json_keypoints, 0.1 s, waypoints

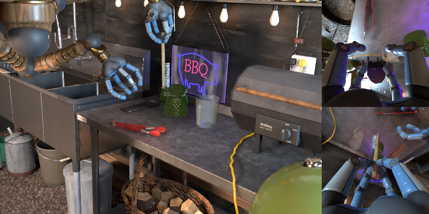R 785 -100 434, 35 6 -93, 23 96 15, 16, tips 0 -18 178, 17 0 178, 2 17 179, -15 -1 179. L 657 -29 197, 39 -54 -75, 36 84 -41, 84, tips 0 52 179, 51 0 179, 0 -51 179, -51 0 179. Camera -433 -1380 637, 66 69 -29, 73 -68 3
{"right": {"points": [742.7, -107.8, 545.6, 780.6, -117.5, 430.8, 789.0, -83.0, 436.3], "thumb": [0.0, -18.4, 178.4], "index": [17.0, 0.2, 178.4], "middle": [1.6, 17.1, 178.6], "ring": [-15.2, -0.5, 178.7]}, "left": {"points": [610.1, 35.2, 286.7, 675.4, 14.5, 175.3, 638.2, -72.6, 218.2], "thumb": [0.0, 52.0, 178.5], "index": [51.3, 0.3, 179.0], "middle": [0.0, -51.5, 179.1], "ring": [-51.3, -0.1, 178.8]}}

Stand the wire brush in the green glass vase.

{"right": {"points": [806.3, -75.7, 558.0, 846.8, -77.5, 444.5, 850.8, -56.6, 447.6], "thumb": [0.0, -4.8, 170.7], "index": [-2.0, -4.8, 167.4], "middle": [-6.4, -3.9, 165.6], "ring": [4.4, 2.6, 167.6]}, "left": {"points": [610.7, 27.3, 270.1, 663.7, 29.4, 150.6, 627.7, -64.0, 178.2], "thumb": [0.0, 51.7, 179.4], "index": [51.6, 0.3, 179.1], "middle": [0.0, -51.8, 179.1], "ring": [-51.6, -0.1, 178.8]}}
